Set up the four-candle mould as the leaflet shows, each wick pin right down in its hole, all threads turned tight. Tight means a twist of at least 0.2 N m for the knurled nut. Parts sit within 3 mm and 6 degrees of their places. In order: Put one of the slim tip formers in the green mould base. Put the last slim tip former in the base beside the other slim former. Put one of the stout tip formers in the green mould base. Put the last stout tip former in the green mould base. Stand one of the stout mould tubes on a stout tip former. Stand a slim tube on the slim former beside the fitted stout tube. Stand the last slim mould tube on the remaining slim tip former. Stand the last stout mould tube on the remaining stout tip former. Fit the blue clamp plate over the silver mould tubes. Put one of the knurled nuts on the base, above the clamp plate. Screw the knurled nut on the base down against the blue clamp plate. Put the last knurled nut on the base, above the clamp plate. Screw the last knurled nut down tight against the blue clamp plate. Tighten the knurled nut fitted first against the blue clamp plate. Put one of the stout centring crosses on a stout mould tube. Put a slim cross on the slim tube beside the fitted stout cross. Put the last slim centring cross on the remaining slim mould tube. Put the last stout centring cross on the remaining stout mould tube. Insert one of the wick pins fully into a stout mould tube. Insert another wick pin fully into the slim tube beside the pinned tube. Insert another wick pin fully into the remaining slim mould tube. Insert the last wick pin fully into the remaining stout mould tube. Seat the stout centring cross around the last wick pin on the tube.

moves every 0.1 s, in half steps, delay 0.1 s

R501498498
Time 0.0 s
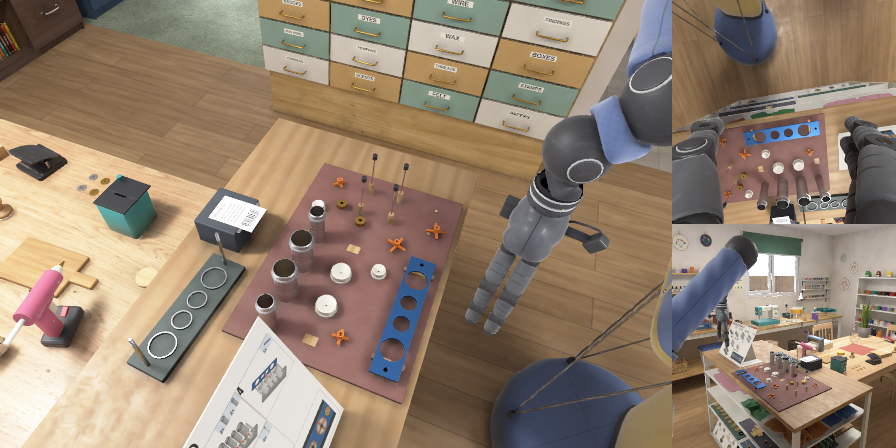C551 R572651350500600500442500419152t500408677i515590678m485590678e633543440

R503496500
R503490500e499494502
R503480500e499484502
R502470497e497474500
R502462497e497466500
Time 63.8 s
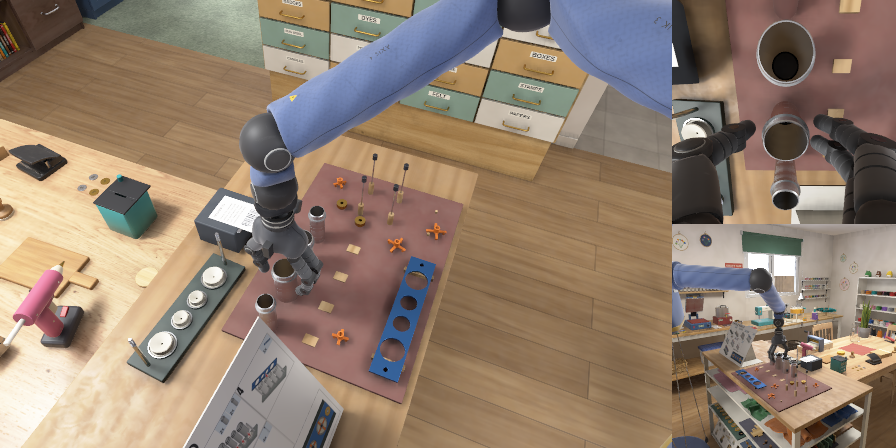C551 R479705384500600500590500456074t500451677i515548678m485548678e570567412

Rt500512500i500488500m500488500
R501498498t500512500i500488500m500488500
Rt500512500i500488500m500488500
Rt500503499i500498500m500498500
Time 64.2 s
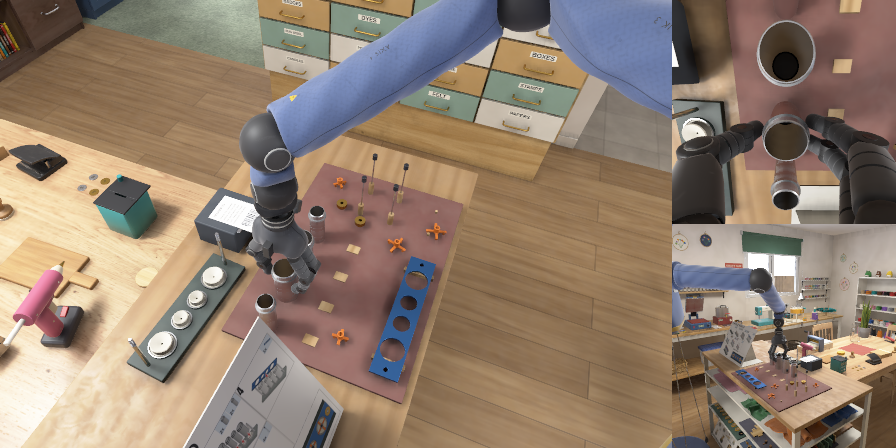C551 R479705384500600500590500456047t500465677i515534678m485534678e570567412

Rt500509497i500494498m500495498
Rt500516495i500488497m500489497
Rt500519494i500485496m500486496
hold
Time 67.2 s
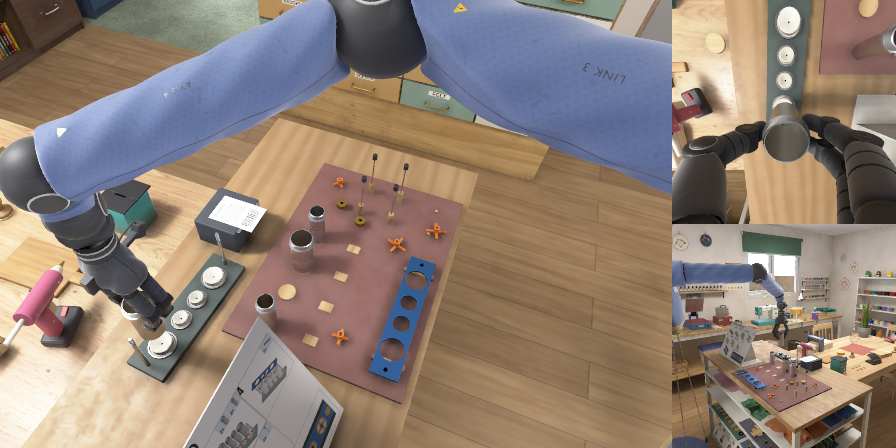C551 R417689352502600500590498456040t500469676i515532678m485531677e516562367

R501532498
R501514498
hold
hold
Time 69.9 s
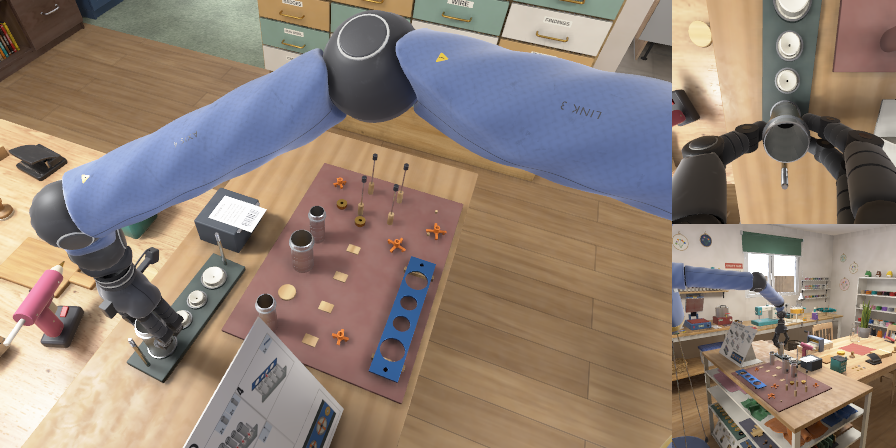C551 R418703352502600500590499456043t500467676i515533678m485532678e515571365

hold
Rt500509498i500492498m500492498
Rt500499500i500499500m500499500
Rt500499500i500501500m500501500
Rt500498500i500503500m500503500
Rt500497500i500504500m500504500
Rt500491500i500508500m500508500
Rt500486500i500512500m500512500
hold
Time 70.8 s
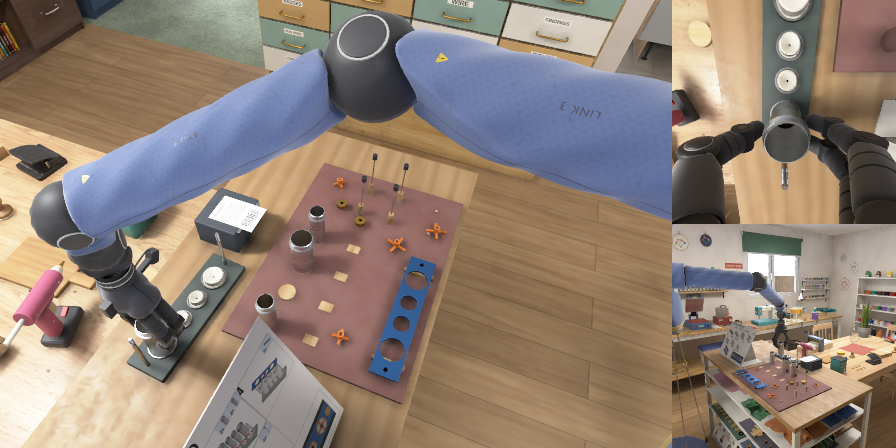C551 R418704352502600500590499456060t500458676i515541678m485540678e515571365

hold
Ri500502500
hold
hold
R502480497
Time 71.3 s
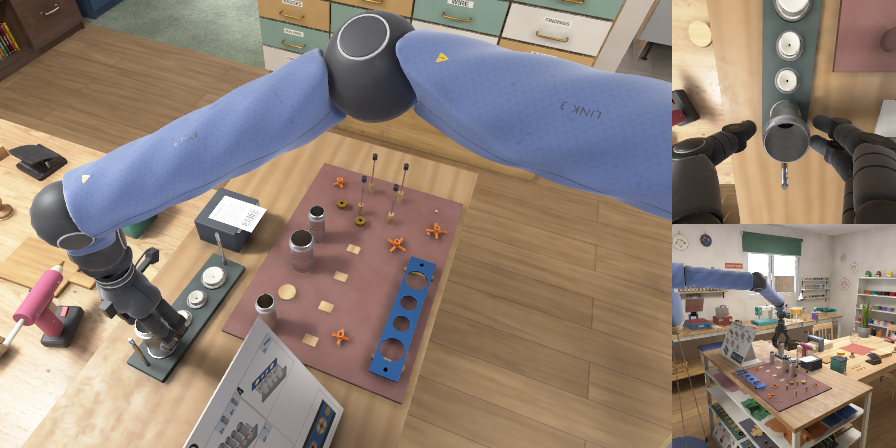C551 R418704352501600500590499456072t500452676i515546678m485546678e515571365

R502460497
R510434500
R522418504
R541414509
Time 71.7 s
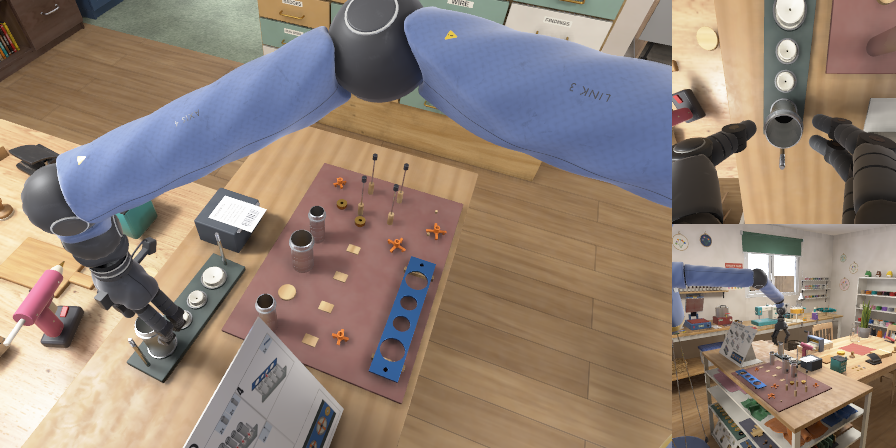C551 R420692352501600500590499456072t500452676i515546678m485546678e518563370

R565418514
R591432519498500499500
R608444524
R618460526498500499500
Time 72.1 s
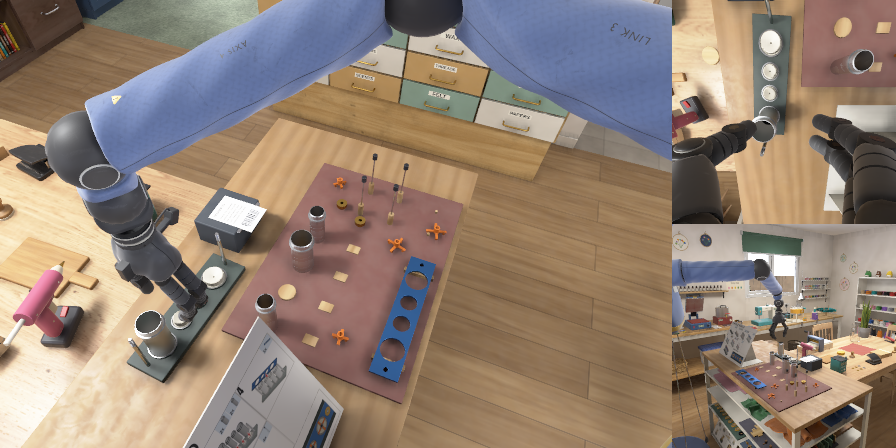C551 R437677357500600500590500457072t500452676i515546678m485546678e534551387

R620472528498500499500
R616486525
R609502522e581498556
R587522518e561510541
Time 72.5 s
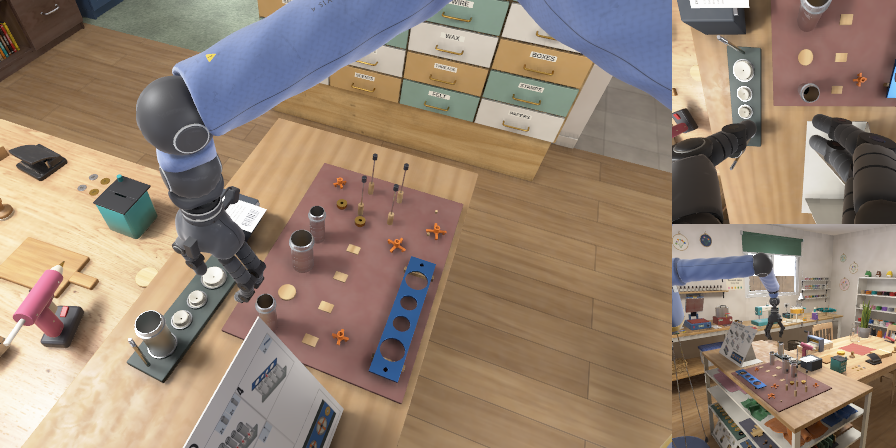C551 R461674363499600500590501457072t500452676i515546678m485546678e554548402

R560536513498500499500e542518527
R534552505e518534513
R517558500
R507546498
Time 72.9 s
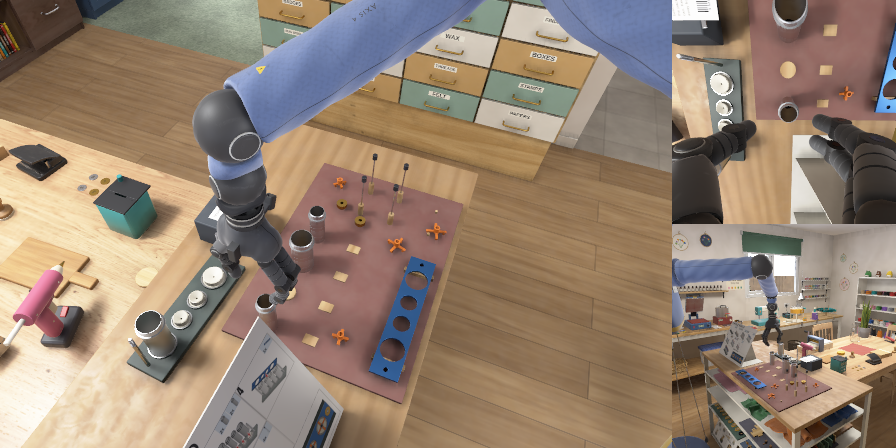C551 R470684365500600499590500457072t500452676i515546678m485546678e560553406

R502532497
R501512496
R501502496
hold
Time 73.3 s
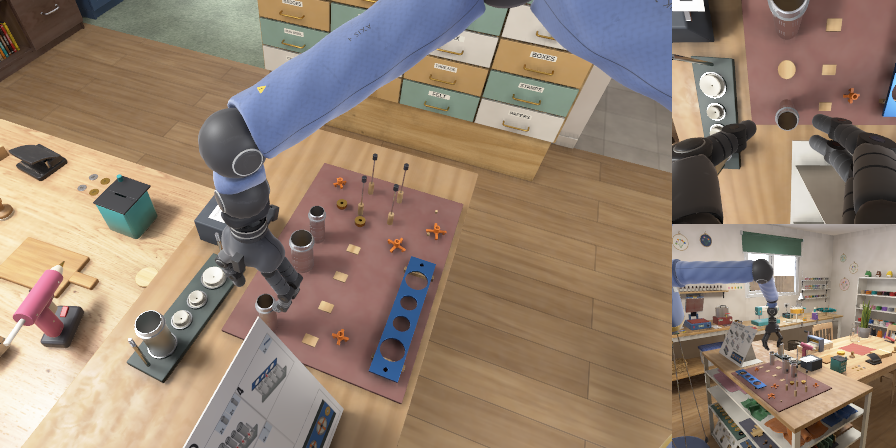C551 R470689365500600499590500457072t500452676i515546678m485546678e559556406

hold
hold
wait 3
R502512494t500501500i500499500
R502528494t500506500i500495500m500496500
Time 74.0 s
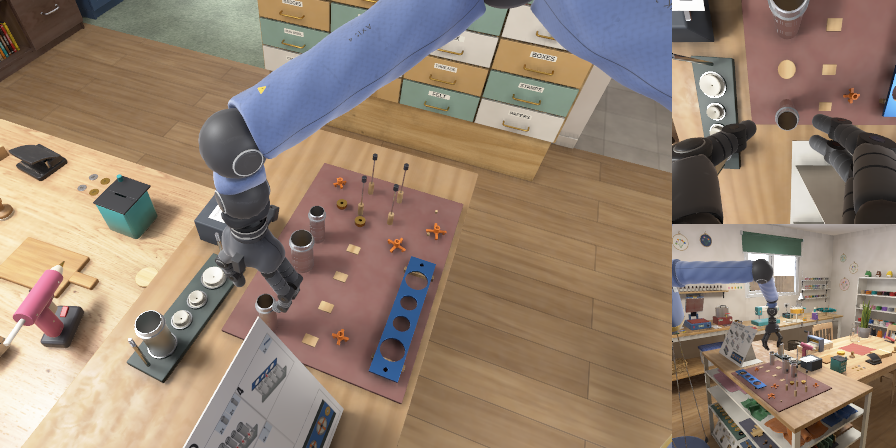C551 R470690365500600499590500457072t500452676i515546678m485546678e559557406

R504542495501500498500t500503500i500497500m500497500
R502546497t500505500i500496500m500496500
R500548497t500512498i500491499m500490499
R502544497t500503500i500498500m500498500
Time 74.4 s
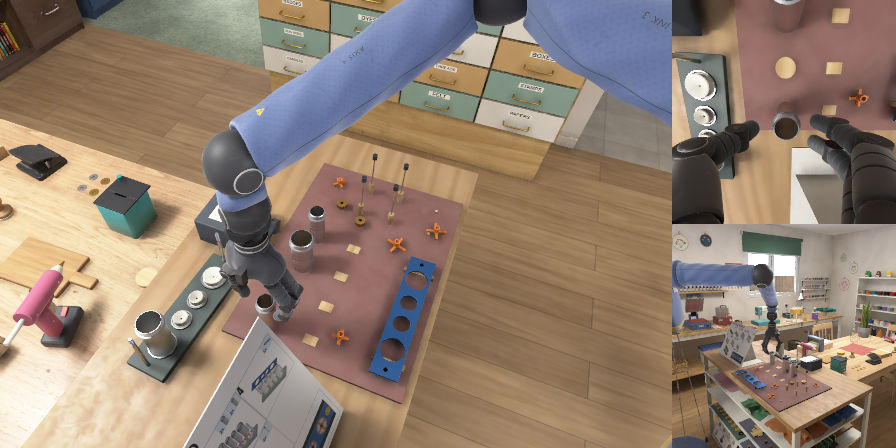C551 R471700365501600500590499457058t500460676i515540678m485540677e557564405

R502532497t500497501m500501501
R501518498i500504500e495508496
R500508497i500502500e495502496
Rm500501500e498506499
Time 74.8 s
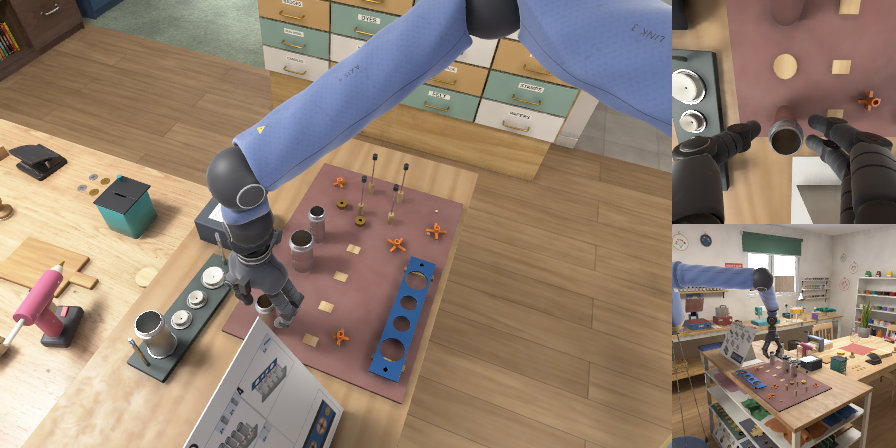C551 R471705365501600500590499457062t500457677i515541678m485541678e556566405

hold
hold
hold
hold
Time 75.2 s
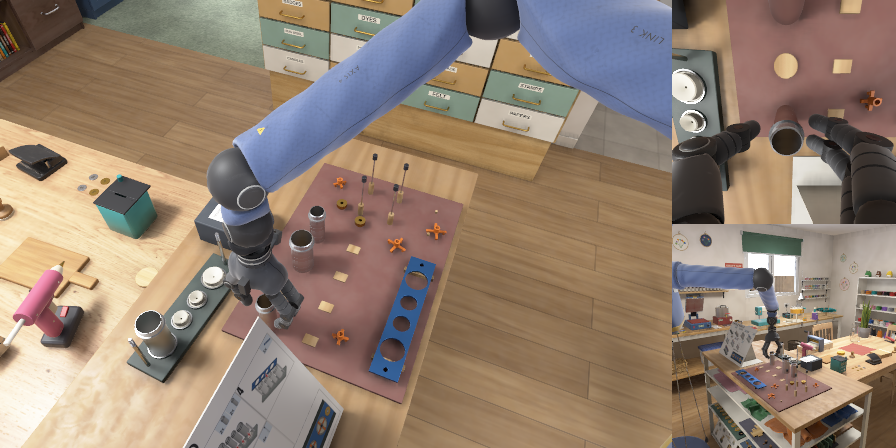C551 R471705365500600500590500457062t500457677i515541678m485542678e556566405

Rt500509500i500492500m500491500
Rt500512500i500488500m500488500
Rt500513500i500488500m500488500
Rt500513500i500488500m500487500
Rt500512500i500489500m500488500
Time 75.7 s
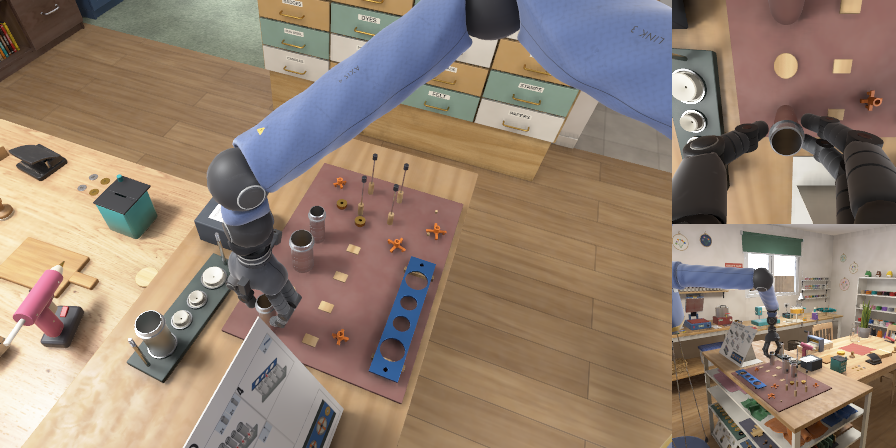C551 R471705365500600500590500457034t500472677i515528678m485528678e556566405

Rt500506499i500495500m500494499
Rt500504498i500498499
Rt500511495i500493497m500492497
Rt500518493i500487495m500487495
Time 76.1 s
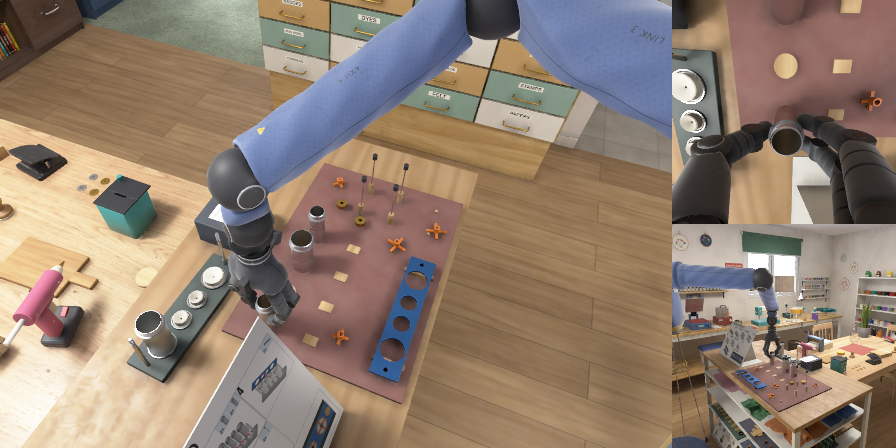C551 R471705365500600500590499457027t500476676i515526678m485524678e556566405

Rt500520493i500485495m500485495
Rt500519493m500485495
Rt500516494i500487496m500487496
Rt500512496i500489497m500489497
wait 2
R501476498
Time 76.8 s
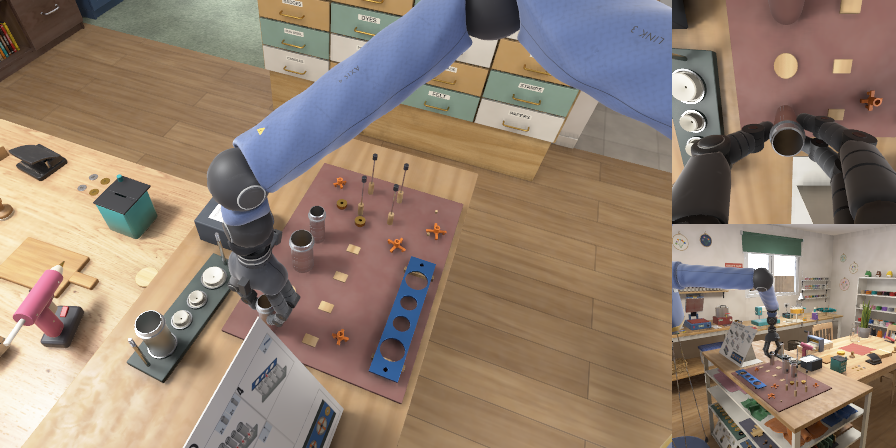C551 R471705365500600500590500457025t500476676i515525678m485524678e556566405

R500454497
R490428497
R477412498t500514495
R452412497t500516494i500487496m500487496
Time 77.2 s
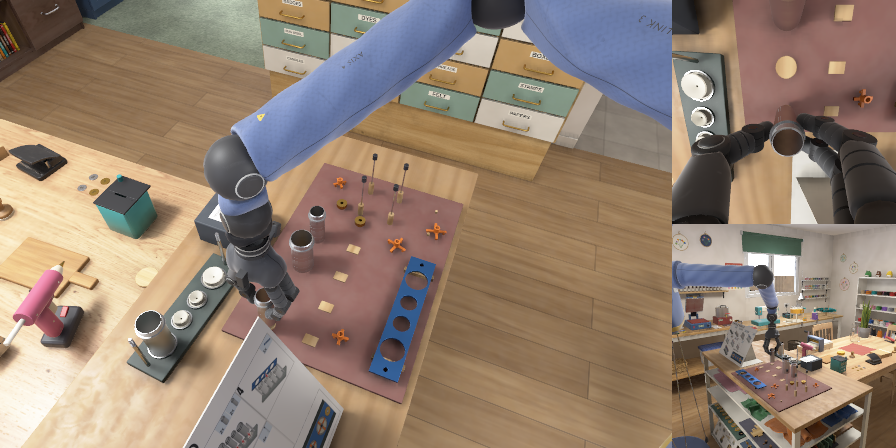C551 R469694365500600500590500457025t500476676i515525678m485524678e557559405

R428424499t500518493i500486495m500485495e453456467
R400442500500500497500i500485495
R379458501501500496500
R372480501t500518493
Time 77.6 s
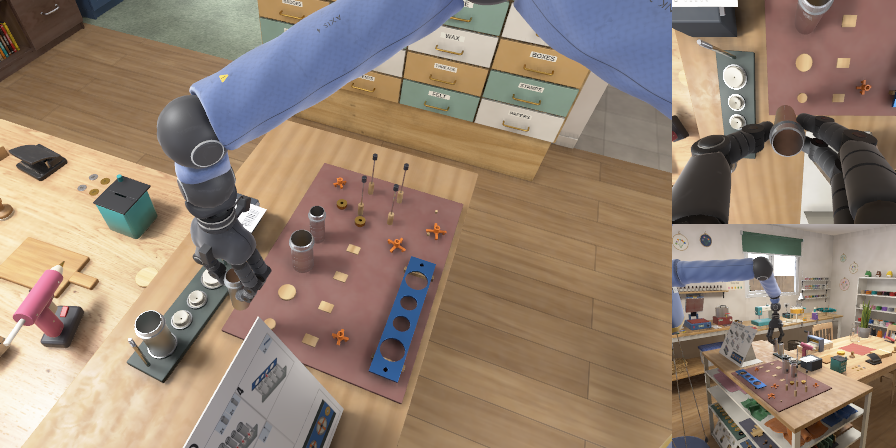C551 R452680365501600499590498457025t500477676i515525678m485524678e543552395

R377498500
R402520501500500500500
R428538499
R458558499
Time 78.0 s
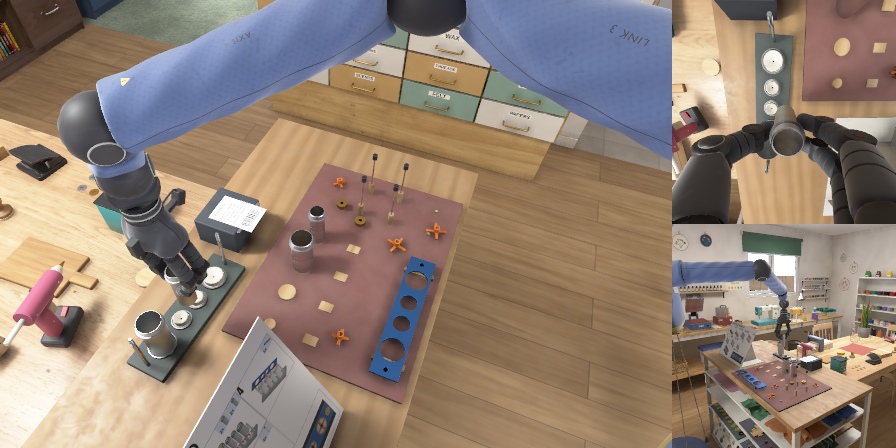C551 R429682366504600498590496456025t500477676i515525678m485524678e526558379

R480564500503500502500
R496556499
R500536497
R501518496
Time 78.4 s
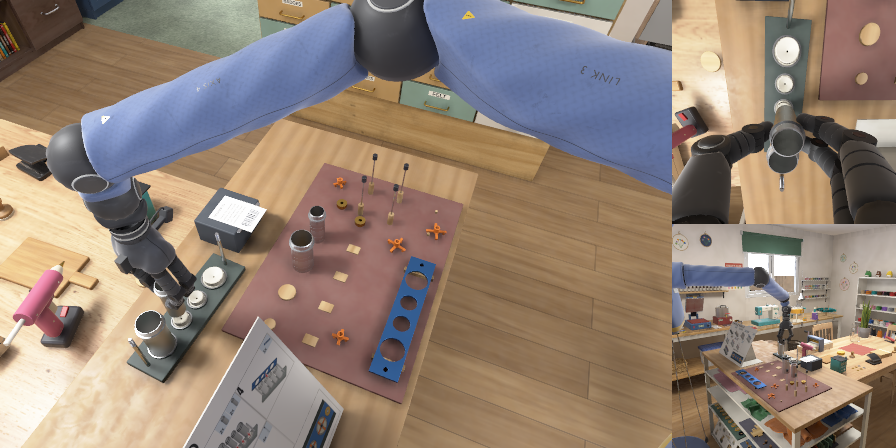C551 R424694366503600499590496456025t500477676i515525678m485524678e522566375

hold
hold
hold
R501498498
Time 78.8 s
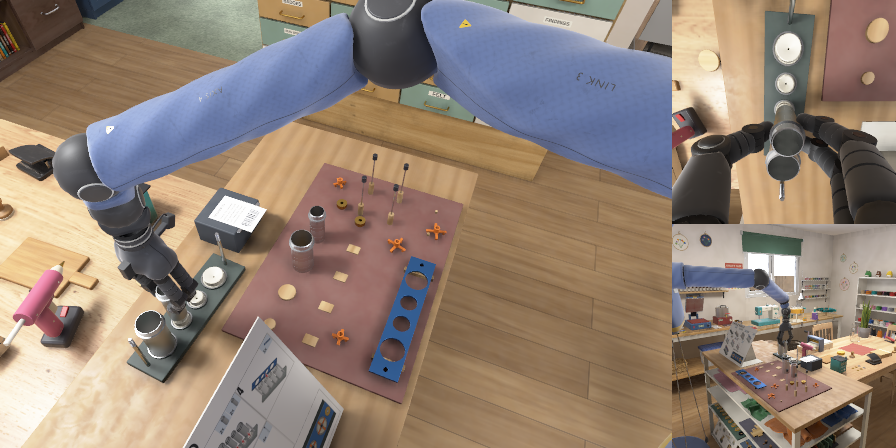C551 R424696366503600499590497457025t500477676i515525678m485524678e522566375

hold
R501498498
R501498498
hold
R502498497
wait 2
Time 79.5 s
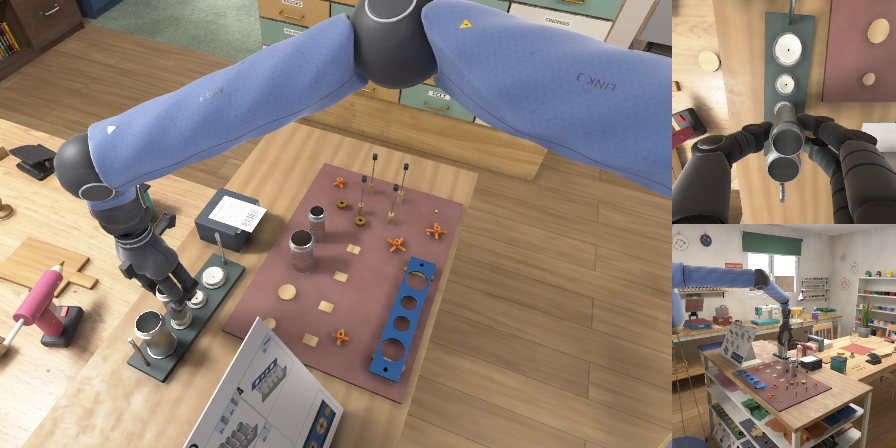C551 R424696366503600499590497456025t500477676i515525678m485524678e523567375

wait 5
R500508497
R500520497499500502500
R500526497
R500524497
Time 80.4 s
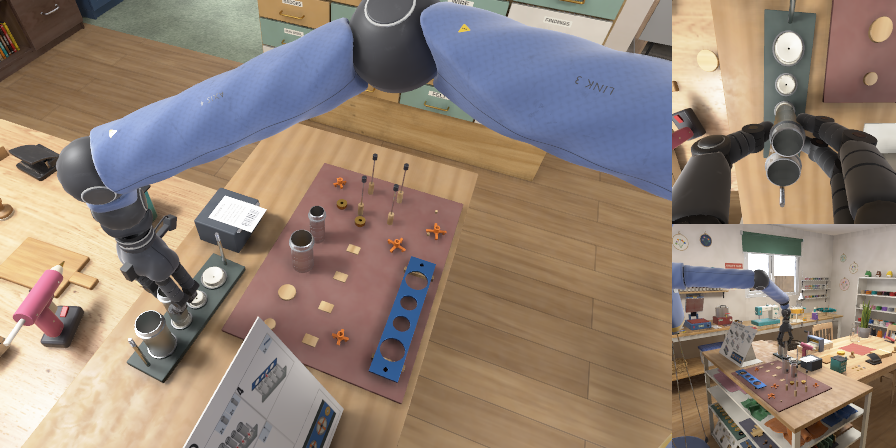C551 R424699366502600498590497456025t500477676i515525678m485524678e522569375

R500518497
R501512498
R502506497
hold
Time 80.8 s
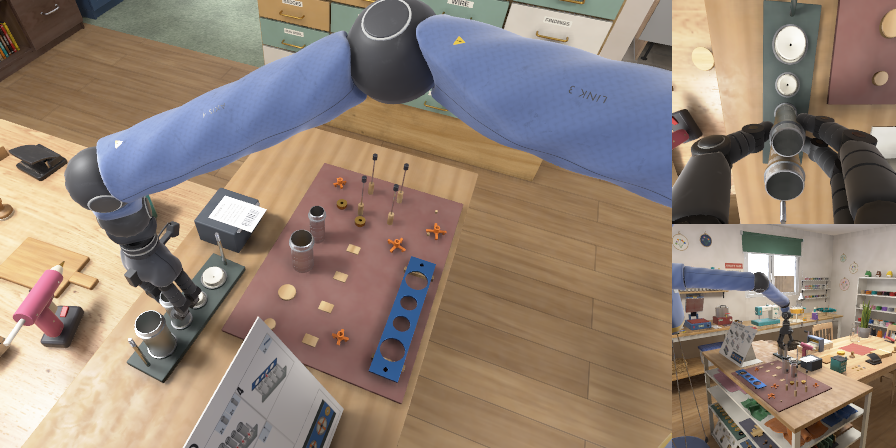C551 R424703366502600498590497457025t500477676i515525678m485524678e522572375

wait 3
Rt500514495i500489496m500488496
Rt500505499i500496499m500496499
Rt500499500i500501500m500501500
Rt500498500i500502500m500502500
Rt500497500i500503500m500503500
Rt500496500i500504500m500504500
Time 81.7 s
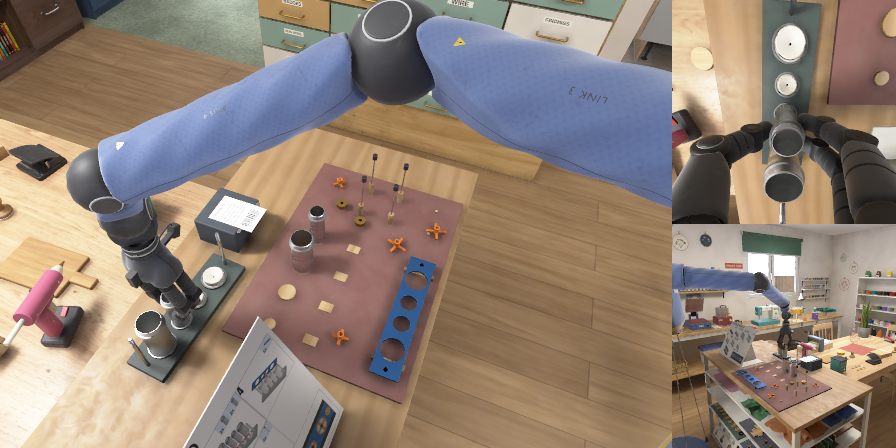C551 R424704366502600498590498456030t500474677i515527678m485526678e522572375

R500498497t500487500i500512500m500512500
Rt500486500i500512500m500513500
Ri500508500
hold
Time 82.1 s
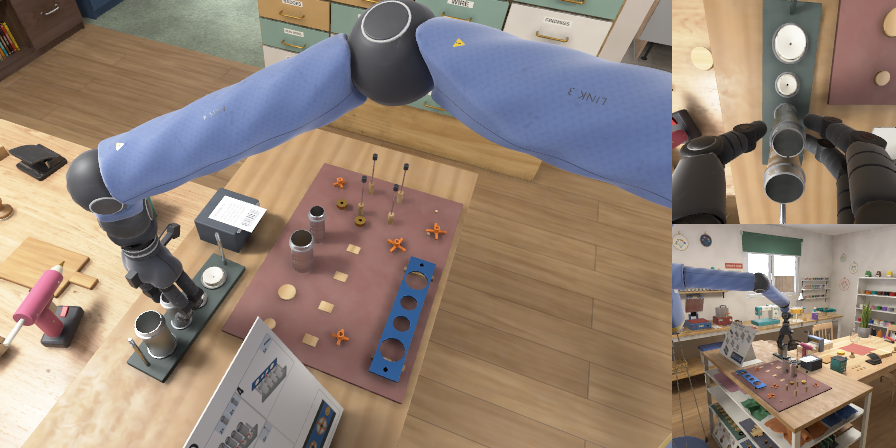C551 R424704366502600498590497457056t500460677i515539678m485539678e522572374

hold
Ri500501500
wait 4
R501496496
hold
hold
hold
R501478496t500498500i500502500m500502500
